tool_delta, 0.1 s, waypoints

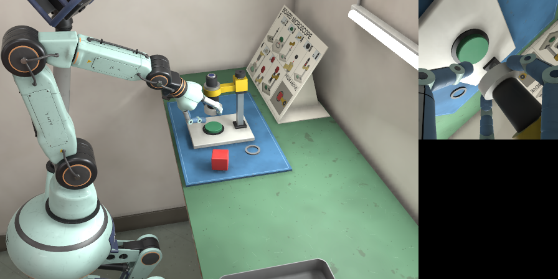R -25 755 1216, 55 76 35, 63 -65 42, 54, tips 0 -30 144, 35 15 145, -34 16 146. Base. Camera 852, -2 58 82, 100 3 0

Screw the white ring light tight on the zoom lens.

R498500500500506493486t500500500i488498497m512498497 B500500500
